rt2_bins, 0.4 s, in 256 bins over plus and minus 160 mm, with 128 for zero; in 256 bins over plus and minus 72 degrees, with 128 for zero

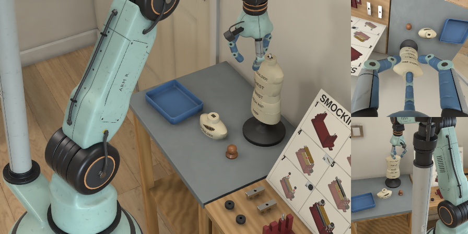R 519 51 305, 1 0 -100, 44 90 1, 43, tips 0 -30 146, 26 15 147, -25 15 146. Base. Camera -376 -808 1206, 44 60 -67, 78 -62 -4

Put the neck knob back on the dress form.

0 94 127 67 127 128 157 177 128 128 128 128 128 128 127 128 129 128 128 128
